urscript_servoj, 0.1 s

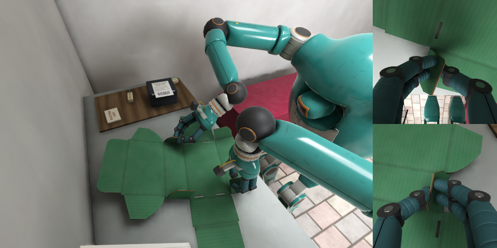R joints 116 55 -94 113 -143 76 10, 629 -106 56, 79 -6 -61, -4 -100 4, 0, tips 0 -10 146, 12 6 146, -12 8 147. L joints 107 51 -67 89 -87 97 -27, 537 108 48, -5 0 -100, 1 -100 0, 0, tips 0 8 145, 12 -6 145, -12 -13 149. Torso joints 395. Base. Camera 768 291 530, -27 -66 -70, -92 38 0
servoj([2.0173, 0.9682, -1.6352, 1.9788, -2.4911, 1.3212, 0.1726]) # right
rq_move(254) # right
set_thumb([0.000, -0.010, 0.146]) # right
set_index([0.012, 0.006, 0.146]) # right
set_middle([-0.012, 0.008, 0.147]) # right
servoj([1.8631, 0.8831, -1.1623, 1.5506, -1.5106, 1.6859, -0.4724]) # left
rq_move(254) # left
set_thumb([0.000, 0.008, 0.145]) # left
set_index([0.012, -0.006, 0.145]) # left
set_middle([-0.012, -0.013, 0.149]) # left
set_torso([0.395])
set_base([0.000, 0.000, 0.0000])

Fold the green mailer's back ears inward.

servoj([2.0042, 0.9662, -1.6394, 2.0136, -2.5057, 1.3385, 0.1957]) # right
rq_move(255) # right
set_thumb([0.000, 0.002, 0.141]) # right
set_index([0.012, 0.000, 0.144]) # right
set_middle([-0.012, -0.002, 0.143]) # right
servoj([1.8587, 0.8637, -1.1714, 1.5038, -1.5290, 1.6708, -0.4966]) # left
rq_move(255) # left
set_thumb([0.000, -0.002, 0.140]) # left
set_index([0.012, -0.004, 0.145]) # left
set_middle([-0.012, 0.004, 0.142]) # left
set_base([0.000, 0.000, 0.0001])
